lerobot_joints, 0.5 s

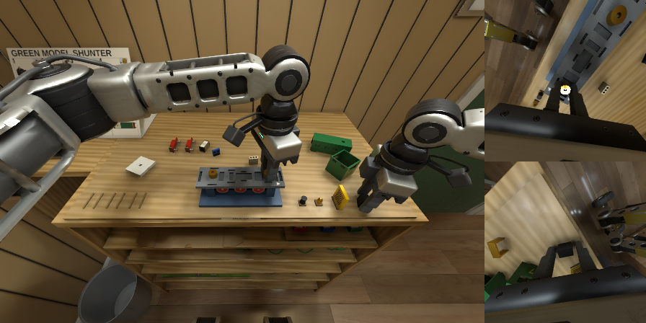R joints 94 72 -101 122 87 -83 -19, 359 -289 31, 0 0 -100, -94 35 0, 40. L joints 91 5 -85 90 91 -95 -166, 389 -58 93, 0 0 -100, 95 32 0, 17. Torso joints 398. Base. Head 0 45. Camera 121 0 394, 71 0 -71, 0 -100 0
{"right_j1.pos": 94.1, "right_j2.pos": 71.6, "right_j3.pos": -101.4, "right_j4.pos": 122.2, "right_j5.pos": 87.3, "right_j6.pos": -82.9, "right_j7.pos": -19.2, "right_grip.pos": 36, "left_j1.pos": 90.9, "left_j2.pos": 4.8, "left_j3.pos": -85.4, "left_j4.pos": 90.5, "left_j5.pos": 91.0, "left_j6.pos": -94.6, "left_j7.pos": -165.7, "left_grip.pos": 15, "t1.pos": 398.2, "forward.pos": 0.0, "left.pos": 0.0, "turn_left.pos": 0.0, "pan.pos": 0.0, "tilt.pos": 45.0}

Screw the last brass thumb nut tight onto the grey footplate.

{"right_j1.pos": 94.0, "right_j2.pos": 71.6, "right_j3.pos": -101.4, "right_j4.pos": 122.2, "right_j5.pos": 87.3, "right_j6.pos": -82.9, "right_j7.pos": -19.2, "right_grip.pos": 36, "left_j1.pos": 90.6, "left_j2.pos": 4.8, "left_j3.pos": -85.1, "left_j4.pos": 90.5, "left_j5.pos": 90.7, "left_j6.pos": -94.9, "left_j7.pos": -150.1, "left_grip.pos": 29, "t1.pos": 398.3, "forward.pos": 0.0, "left.pos": 0.0, "turn_left.pos": 0.0, "pan.pos": 0.0, "tilt.pos": 45.0}
